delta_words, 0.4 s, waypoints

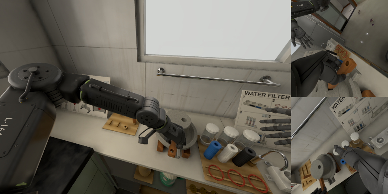R 354 226 193, -84 39 37, 53 75 40, 40, tips 58 73 72, 29 120 81, 5 132 82, -19 124 78, -41 102 71. L 112 381 213, 11 97 22, -93 2 38, 14, tips 12 -26 104, 19 -53 105, 5 -53 105, -8 -35 47, -18 -35 43. Base. Camera 545, 0 58 82, 100 0 0

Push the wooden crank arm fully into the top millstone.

Ri500502497m500500500r500500500l500502497 L right 20 away 42 tipnear 1 ccw 2 close 14t501490497i500505499m500505498r500500500l500500500 B500500500
